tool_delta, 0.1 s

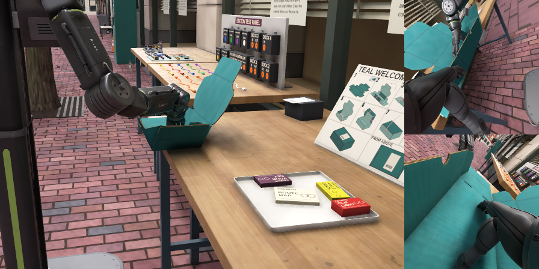R -98 439 1378, 1 100 2, -9 -2 100, 81, tips 12 -32 88, 18 110 90, 3 112 90, -11 111 87, -26 106 69. L -324 410 1561, 5 100 -3, -86 6 50, 81, tips 13 31 89, 17 -110 90, 3 -110 91, -10 -111 88, -26 -107 68. Base. Camera 1236, 0 29 96, 100 -1 0

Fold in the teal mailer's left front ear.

R501499507502501500500t500502502i501500500m499490506r500500500l500500500 L463458498500501514500t500500500i501500500m500500500l500501501 B500500500
